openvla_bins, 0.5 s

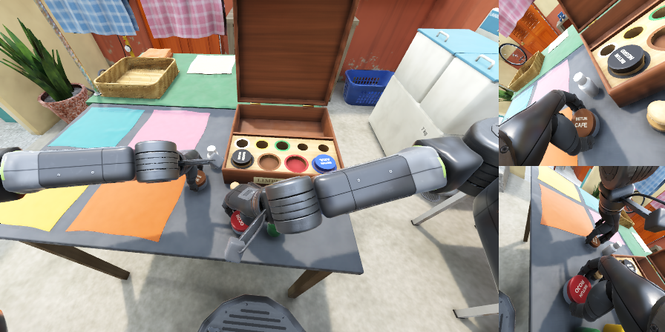R -18 132 473, 1 64 77, -70 -54 46, 49, tips 15 14 124, 24 78 126, 6 79 125, -10 40 58, -21 40 52. L -155 38 564, 1 64 77, 7 76 -64, 48, tips 15 -16 124, 24 -79 125, 6 -79 125, -10 -41 57, -21 -41 52. Base. Head 5 42. Camera 1283, -1 -64 -76

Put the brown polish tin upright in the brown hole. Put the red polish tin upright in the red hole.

128 102 97 128 128 128 91 128 128 128 128 128 128 128 128 128 128 130 126 128 129 127 128 122 121 128 133 136 89 128 128 128 128 128 128 128 128 128 128 126 127 128 127 127 128 128 128 128 128
